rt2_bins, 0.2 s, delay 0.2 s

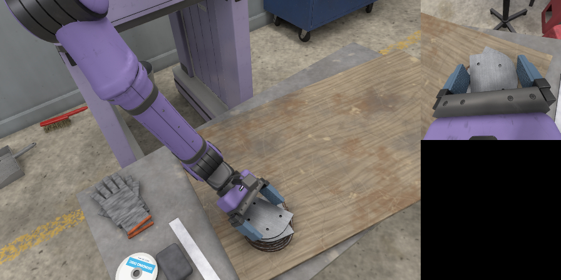R 843 -48 70, 74 35 -57, 44 -90 1, 93. Camera 1154 -263 715, -65 26 -71, 49 86 -14

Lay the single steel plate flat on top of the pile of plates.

0 128 127 129 128 128 128 0
